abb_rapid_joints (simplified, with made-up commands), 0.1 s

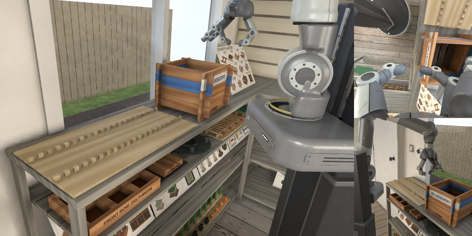R joints 24 3 -59 108 -22 83 -72, 120 -430 340, -1 0 -100, 81 -59 -1, 30, tips 0 -28 158, 30 124 157, 0 25 160, -30 122 159. Torso joints 791. Base. Camera 434 618 448, -9 -92 -39, -100 7 6
MoveAbsJ [24.2,2.9,-59.2,108.3,-21.9,83.0,-71.9], v10, fine, tool0;
g_MoveTo 30.3;
Set_thumb [0.0,-28.2,158.3];
Set_index [30.3,124.3,157.2];
Set_middle [0.0,25.5,160.1];
Set_ring [-30.3,122.5,159.0];
Set_torso [791.4];
Set_base [0.0,0.0,0.0];

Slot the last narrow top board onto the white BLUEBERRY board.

Stop;
